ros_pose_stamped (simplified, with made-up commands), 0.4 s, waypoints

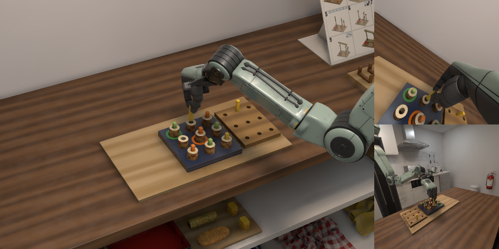R 634 237 117, 6 0 -100, 99 -11 6, 0, tips 19 46 149, 22 70 151, 8 53 80, -14 51 71. Camera -551 975 1174, 66 -41 -63, -50 -87 3
pose: {position: {x: 0.6341, y: 0.2365, z: 0.1166}, orientation: {x: 0.744, y: 0.667, z: 0.022, w: 0.020}}
gripper: {position: 0.0000}
thumb: {thumb_x: 0.0190, thumb_y: 0.0457, thumb_z: 0.1486}
index: {index_x: 0.0216, index_y: 0.0702, index_z: 0.1506}
middle: {middle_x: 0.0080, middle_y: 0.0531, middle_z: 0.0803}
ring: {ring_x: -0.0140, ring_y: 0.0507, ring_z: 0.0714}

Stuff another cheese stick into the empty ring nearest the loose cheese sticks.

pose: {position: {x: 0.6316, y: 0.2367, z: 0.1039}, orientation: {x: 0.744, y: 0.667, z: 0.026, w: 0.023}}
gripper: {position: 0.0003}
thumb: {thumb_x: 0.0201, thumb_y: 0.0500, thumb_z: 0.1474}
index: {index_x: 0.0224, index_y: 0.0648, index_z: 0.1491}
middle: {middle_x: 0.0079, middle_y: 0.0529, middle_z: 0.0808}
ring: {ring_x: -0.0141, ring_y: 0.0507, ring_z: 0.0713}
